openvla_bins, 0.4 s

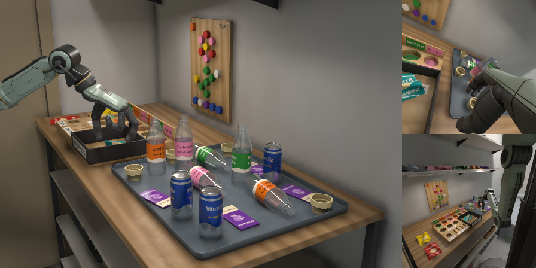R -261 4 1306, -2 95 31, 100 1 1, 68, tips 20 13 148, 30 100 150, 8 100 150, -13 48 80. Base. Camera 523, 0 -95 -31

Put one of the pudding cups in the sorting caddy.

142 143 99 129 186 144 151 128 128 128 128 128 128 128 128 128 128 128 128 128 128 128
